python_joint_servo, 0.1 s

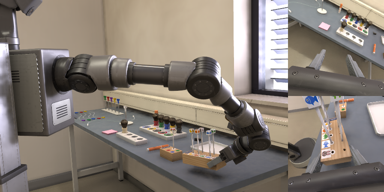R joints 44 90 -101 63 3 71 -134, 314 -666 63, 40 69 -60, 86 -50 0, 70. L joints 50 29 -48 119 -63 -54 -73, 583 84 181, 70 -43 -57, -47 -88 8, 60. Torso joints 686. Camera -829 -696 478, 96 26 -13, 25 -97 -5
right.servo_j([0.760, 1.573, -1.760, 1.092, 0.048, 1.242, -2.340])
right.gripper.move(0.070)
left.servo_j([0.871, 0.514, -0.839, 2.077, -1.106, -0.935, -1.268])
left.gripper.move(0.060)
torso.move(0.686)

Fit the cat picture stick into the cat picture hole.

right.servo_j([0.649, 1.451, -1.725, 0.887, 0.351, 1.311, -2.082])
right.gripper.move(0.060)
left.servo_j([0.854, 0.517, -0.837, 2.075, -1.077, -0.938, -1.301])
torso.move(0.691)
